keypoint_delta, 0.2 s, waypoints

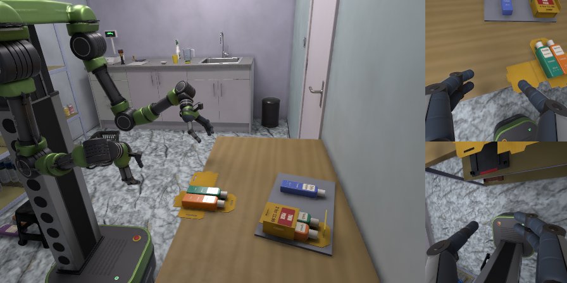R -321 539 890, 24 90 36, -11 40 -91, 61, tips 0 -40 146, 12 39 147, -12 38 147. L -61 482 1094, 53 78 -33, -52 0 -85, 76, tips 0 47 146, 12 -46 147, -12 -46 147. Base. Camera 1435, -2 43 90, 100 5 0

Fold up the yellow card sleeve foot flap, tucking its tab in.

R513520490529519442539481478t500509500i500490500m500490500 L500530449498500498502500506t500501500i500500500m500500500 B500500500
